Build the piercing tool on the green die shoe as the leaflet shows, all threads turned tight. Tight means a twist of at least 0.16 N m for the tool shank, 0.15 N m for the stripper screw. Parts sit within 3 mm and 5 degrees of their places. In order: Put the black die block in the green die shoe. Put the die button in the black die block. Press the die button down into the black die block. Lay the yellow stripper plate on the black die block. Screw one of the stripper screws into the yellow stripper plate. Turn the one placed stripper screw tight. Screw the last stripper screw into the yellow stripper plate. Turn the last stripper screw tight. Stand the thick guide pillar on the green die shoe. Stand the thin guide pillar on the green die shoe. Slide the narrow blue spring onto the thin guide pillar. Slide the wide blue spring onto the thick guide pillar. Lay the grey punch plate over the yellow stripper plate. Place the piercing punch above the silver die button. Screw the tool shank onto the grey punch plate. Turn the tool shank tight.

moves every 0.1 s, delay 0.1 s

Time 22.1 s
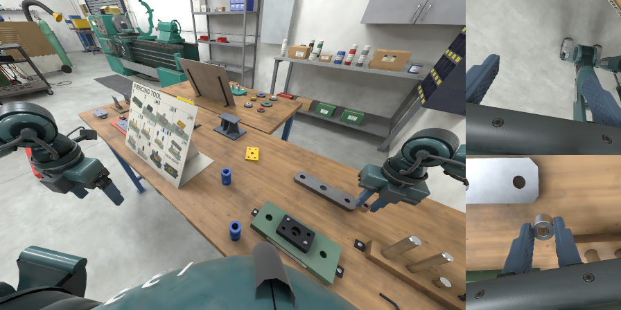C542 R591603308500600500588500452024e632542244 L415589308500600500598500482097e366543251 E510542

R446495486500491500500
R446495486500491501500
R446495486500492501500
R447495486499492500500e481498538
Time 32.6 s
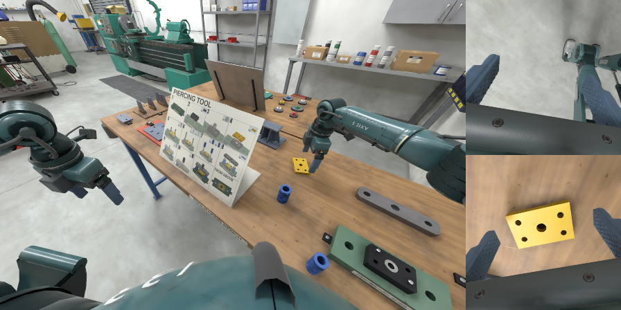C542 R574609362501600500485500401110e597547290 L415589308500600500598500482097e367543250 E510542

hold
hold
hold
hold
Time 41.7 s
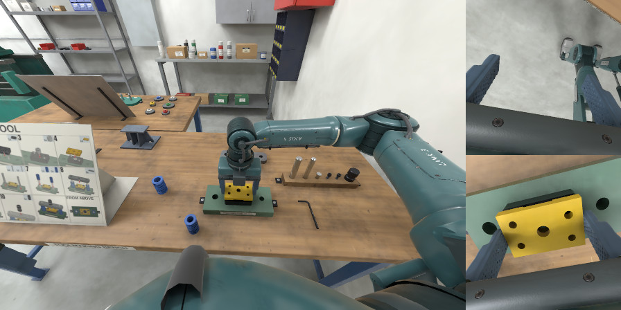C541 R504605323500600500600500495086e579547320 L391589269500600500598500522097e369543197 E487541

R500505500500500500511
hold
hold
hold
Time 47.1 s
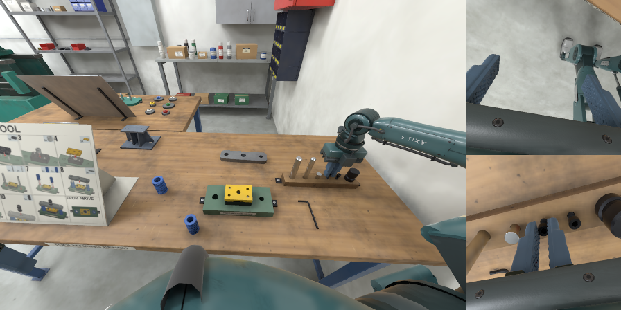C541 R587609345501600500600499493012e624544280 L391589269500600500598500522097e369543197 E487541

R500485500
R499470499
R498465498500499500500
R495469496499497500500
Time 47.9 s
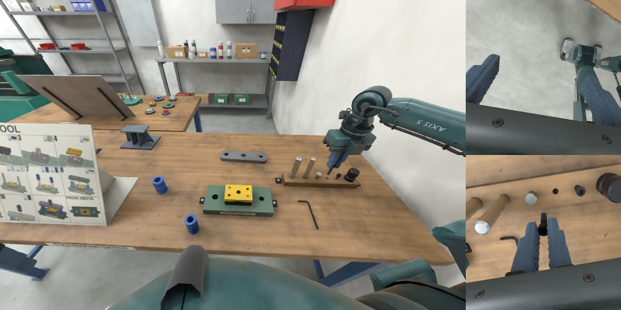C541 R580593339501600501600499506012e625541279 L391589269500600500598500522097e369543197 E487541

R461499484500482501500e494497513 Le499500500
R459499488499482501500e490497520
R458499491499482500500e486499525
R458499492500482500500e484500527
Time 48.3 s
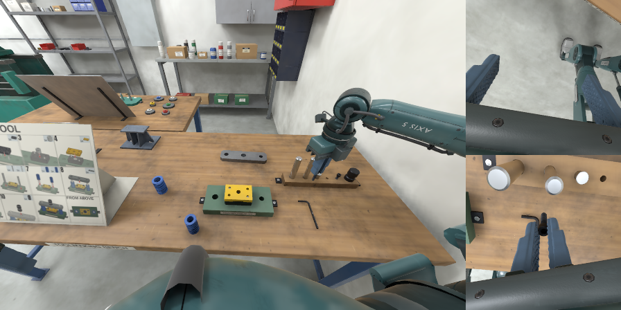C541 R563592333500600500594500533012e622541284 L391589269500600500598500522097e369543197 E487541

R458499493500482500500e481500528
R458499493500482500500e479500529
R458499492500482501500e477499528
R458498492500482501500e474498526
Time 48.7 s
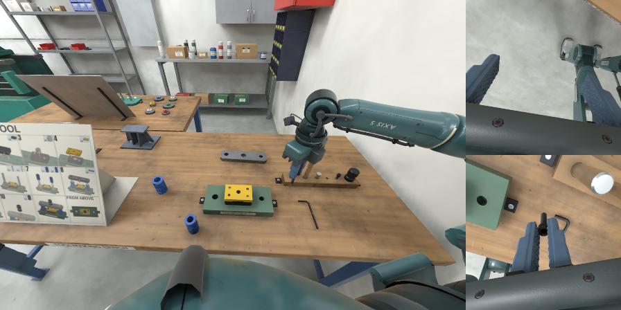C541 R545592329501600500582499557012e614541296 L391589269500600500598500522097e369543197 E487541

R458498492500482500500
R458499492500482500500
R458499493500483501500
R458499492500483501500
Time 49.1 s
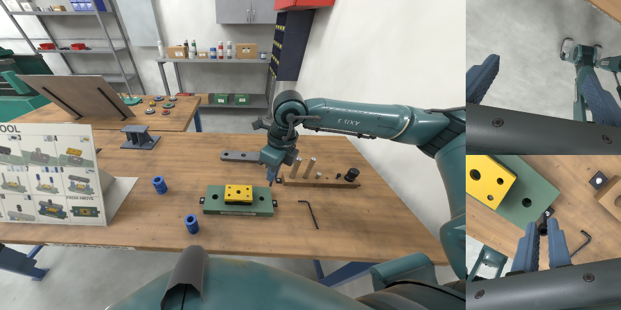C541 R526591326501600500563499577012e602540308 L391589269500600500598500522097e369543197 E487541

R458499492500482500500
R458499492500482500500
R459498493500482501500
R461499493500483501500
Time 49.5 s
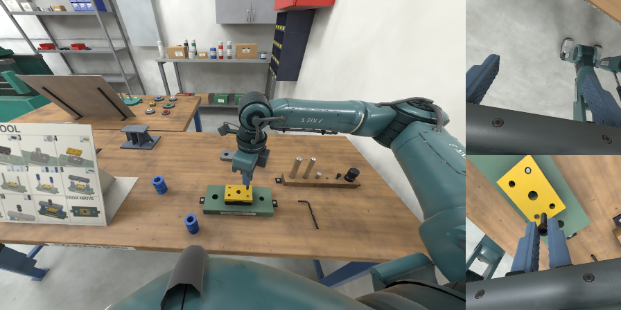C541 R508591322500600500540500592012e585541318 L391589269500600500598500522097e369543197 E487541

R470502494500488500500e471499509
R481505496500492500500e482499505
R492504499
hold
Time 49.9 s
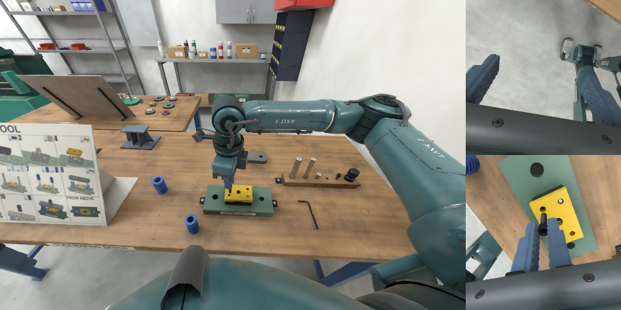C541 R497592320500600500524500597012e572540322 L391589269500600500598500522097e369543197 E487541

hold
R500500500
R500500500500499500500
R499502500500494500500
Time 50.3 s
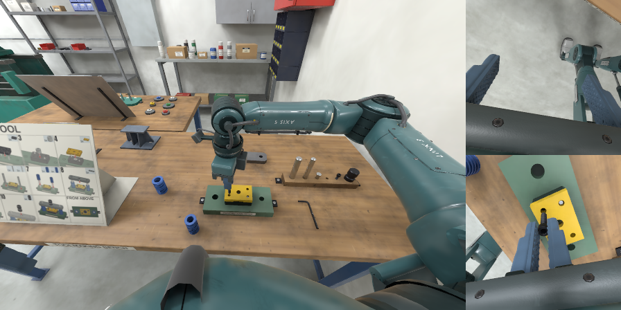C541 R496592320500600500524500597012e572541322 L391589269500600500598500522097e369543197 E487541

R499505500500489500500
R499506500500491500500
R500506500500495500500
R500505500
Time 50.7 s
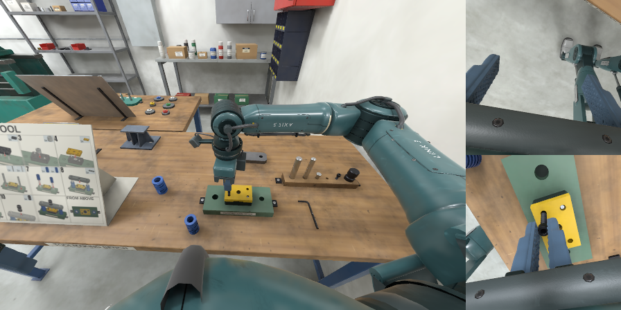C541 R496594320500600500513500599012e572542322 L391589269500600500598500522097e369543197 E487541

R500505500
R500506500
R500506500
R500505500
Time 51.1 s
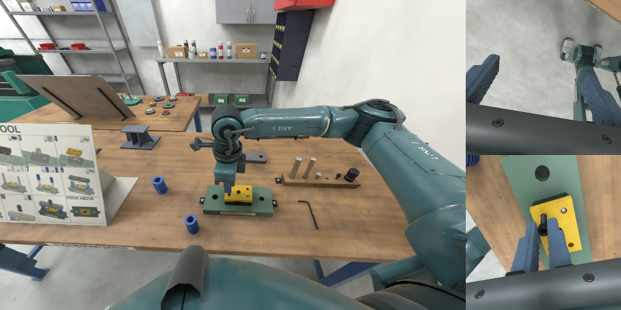C541 R496597320500600500511500599012e572543322 L391589269500600500598500522097e369543197 E487541

R500505500
R500506500
R500506500
R500505500
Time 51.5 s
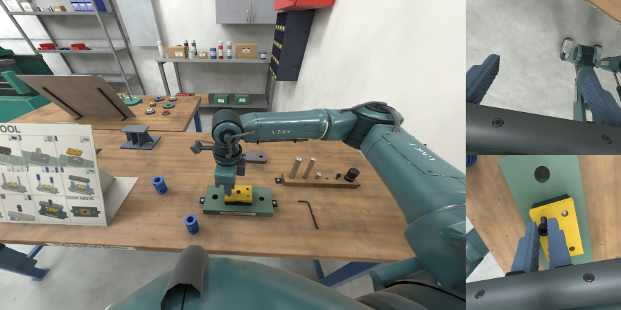C541 R496599320500600500512500599012e572544322 L391589269500600500598500522097e369543197 E487541

R500505500
R500506500
R500506500
R500505500
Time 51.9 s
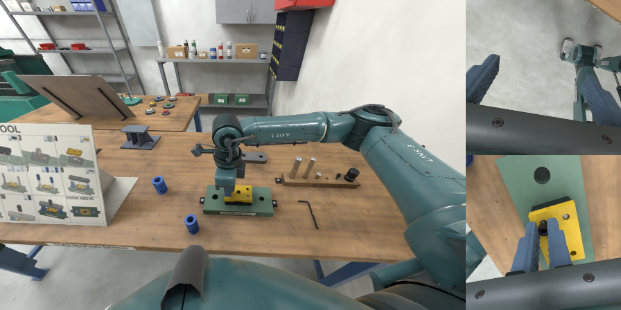C541 R496602320500600500512500599012e572545322 L391589269500600500598500522097e369543197 E487541

R500505501
hold
hold
hold
R500500501500523500500
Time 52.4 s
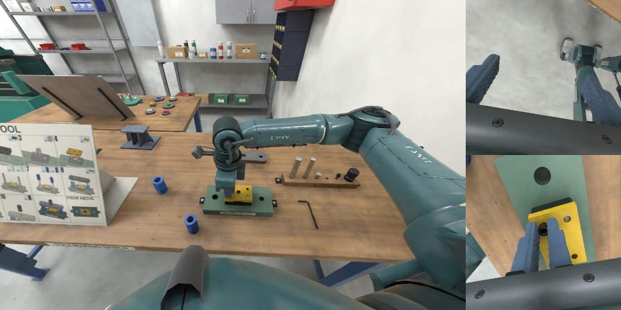C541 R496603320500600500511500599012e572546322 L391589269500600500598500522097e369543197 E487541

R500500501500547500500
R500500501500555500500
R500500501500555500500
R500500500500556500500
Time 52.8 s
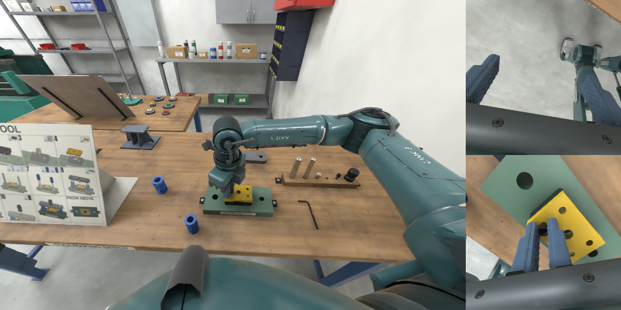C541 R496603320500600500561500579012e572547322 L391589269500600500598500522097e369543197 E487541

R500500500500556500500
R499500500500556500500e501501500
R499500500500556500500
R499500500500556500500
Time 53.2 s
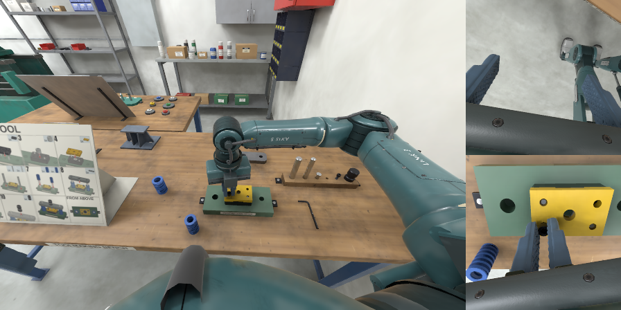C541 R496603321500600500600500507012e572549322 L391589269500600500598500522097e369543197 E487541

R499500500500555500500
R499500500500555500500
R498500500500556500500
R498500500500556500500
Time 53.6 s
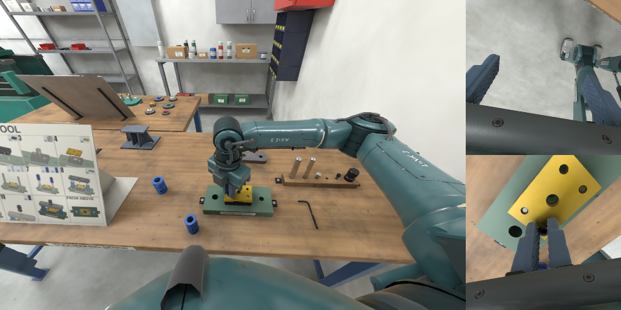C541 R497603321500600500572500431012e572550322 L391589269500600500598500522097e369543197 E487541

R498500500500556501500
R498500501500556501500e500500500
R498500501500556501500
R498500501500556500500
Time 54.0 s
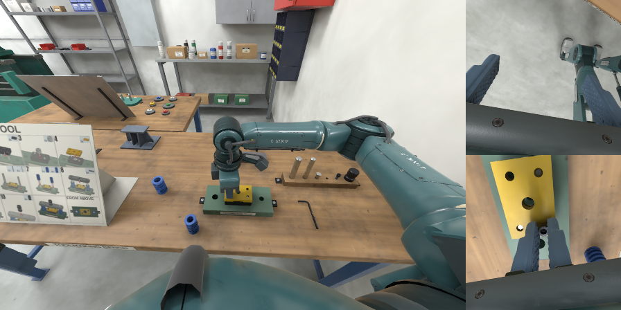C541 R497603320500600500497500400012e572551322 L391589269500600500598500522097e369543197 E487541

R498500501500556500500
R498500502500556501500
R498500502501556501500
R498500502501556500500
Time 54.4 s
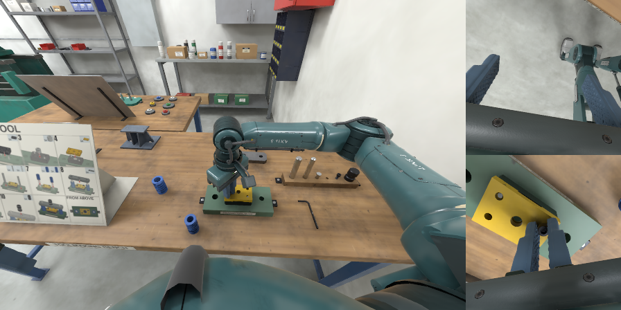C541 R497603320500600499423499436012e572553321 L391589269500600500598500522097e369543197 E487541

R498500502501555500500
R499500502501555500500
R499500502500556500500
R499500502500556500500
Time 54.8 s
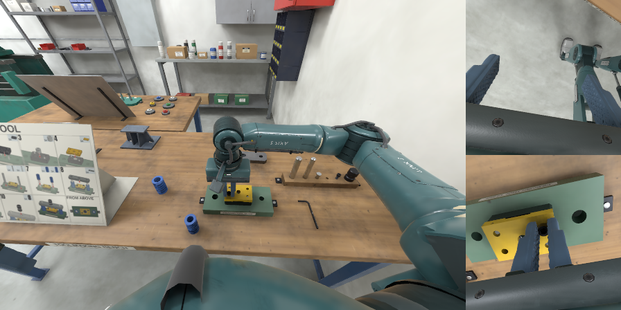C541 R496603320500600500401500513012e572555321 L391589269500600500598500522097e369543197 E487541

R499500502501556500500
R500500502501556499500
R500500502500552499505
R500500502500533500500
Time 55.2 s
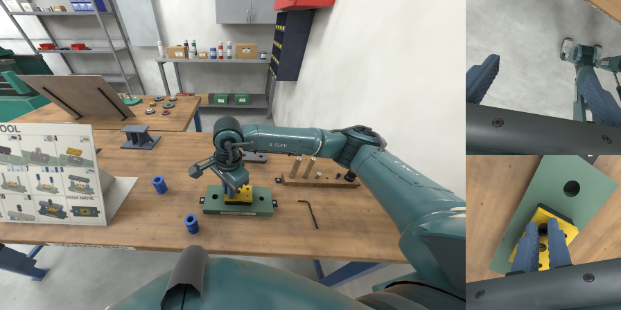C541 R496603320500600500444500583012e571558321 L391589269500600500598500522097e369543197 E487541

R500500502500509500510
R500500501500480500506
R500500500500457500500
R500500500501446500500
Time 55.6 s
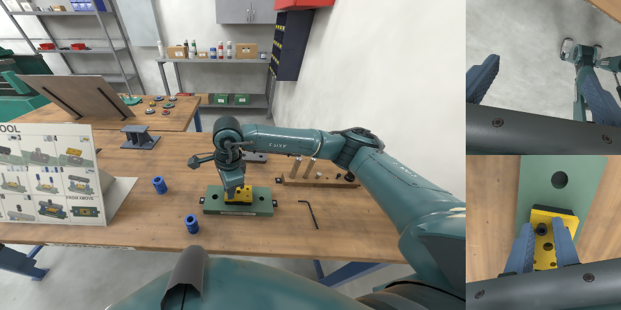C541 R496603321500600500458500591019e571559320 L391589269500600500598500522097e369543197 E487541

R500500500500444500500
R500500500500444500500
R500500500500444501500
R500499500500444501500
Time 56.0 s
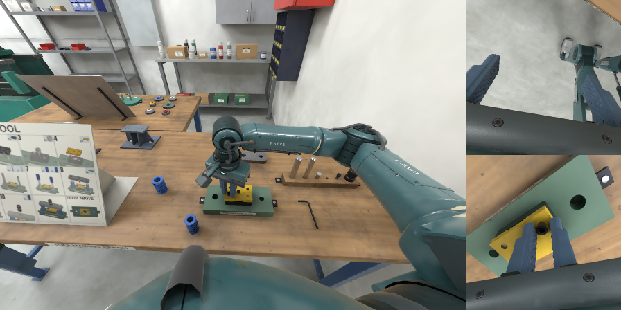C541 R496603321500600500405500531018e571556321 L391589269500600500598500522097e369543197 E487541

R500499500500445500500e500490502
R500500500500445500500
R500499500500444500500
R500499499500444500500
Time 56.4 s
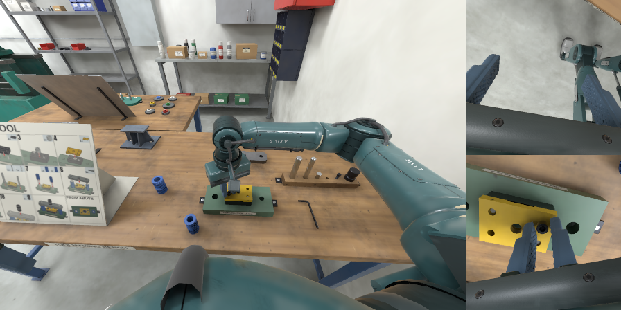C541 R496603321500600500413500450018e572553321 L391588269500600500598500522097e369543197 E487541

R500500500500444501500
R500500500500444501500
R500499500500445500500
R500499500501444500500
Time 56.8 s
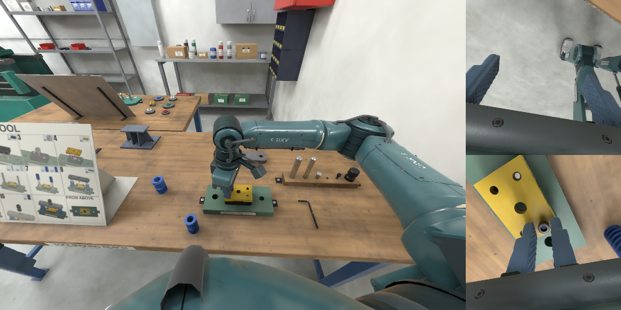C541 R496602321500600499479499402018e572551322 L391588269500600500598500522097e369543197 E487541

R500500500500444500500
R500500500500445500500
R500500500500444501500
R500499500500444501500
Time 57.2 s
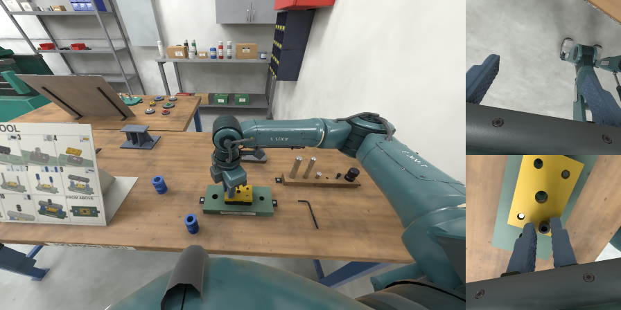C541 R496602320500600500558500419018e572550322 L391588269500600500598500522097e369543197 E487541

R500499500500444500500
R500500500500444500500e498492501
R500500500500444500500
R500499500501445500500
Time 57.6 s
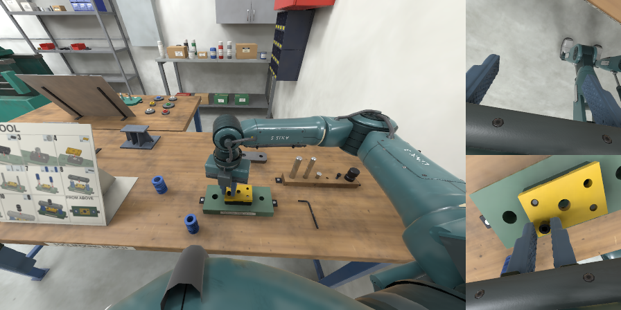C541 R496602320500600500599500489018e572548322 L391588269500600500598500522097e369543197 E487541

R500500500500445500500
R500500500500444500500
R500500500500444500500
R500500500500444500500
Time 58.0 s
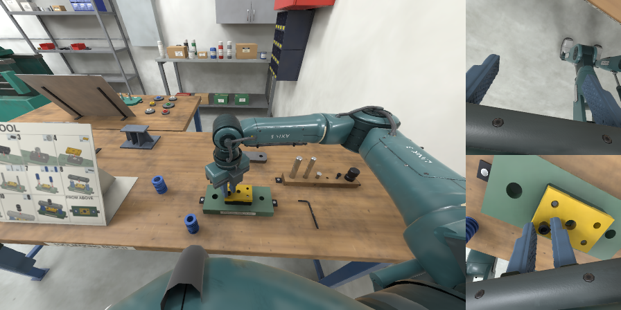C541 R496602320500600500575500567018e572546322 L391588269500600500598500522097e369543197 E487541

R500499500500448500482
R500499500500467500500
R500500501500487500500
hold
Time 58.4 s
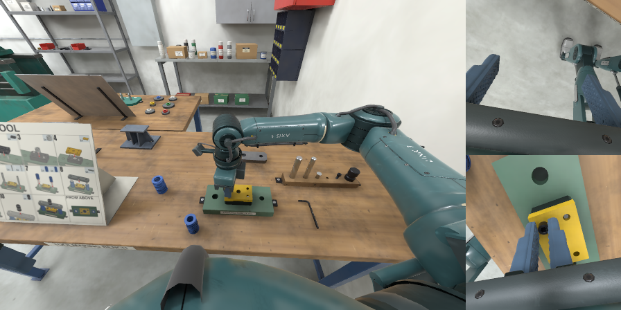C541 R496602320500600500514500599012e572546322 L391588269500600500598500522097e369543197 E487541

hold
R500500501500524500500
R500500501500547500500
R500500501500556500500
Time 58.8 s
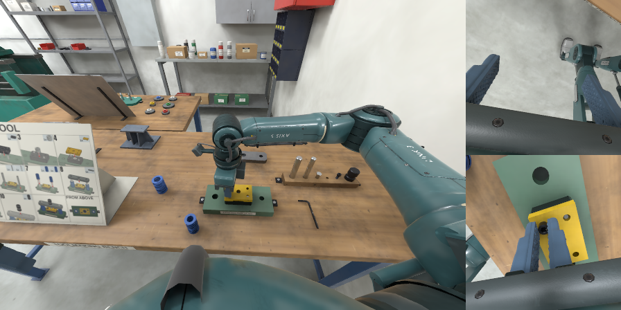C541 R496602320500600500525501597012e572546322 L391588269500600500598500522097e369543197 E487541

R500500500500556500500
R500500500500556500500
R500500500500556500500e499498500
R499500500500556500500
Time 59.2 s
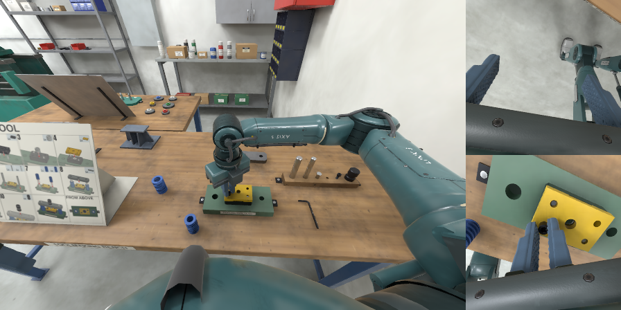C541 R496602321500600500589500546012e572547322 L391588269500600500598500522097e369543197 E487541

R499500500500556500500
R499500500500556500500
R499500500500555500500
R498500500500555500500
